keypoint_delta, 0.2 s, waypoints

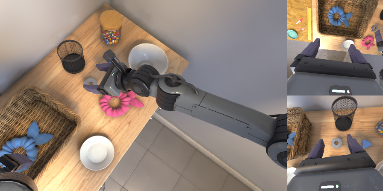R -53 635 283, -69 66 29, 39 1 92, 74. L -191 467 -28, -3 99 13, 56 -9 82, 94. Camera 717, 16 93 34, 98 -17 0

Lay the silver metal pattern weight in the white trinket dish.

R493522500498497502498496502 L500500500
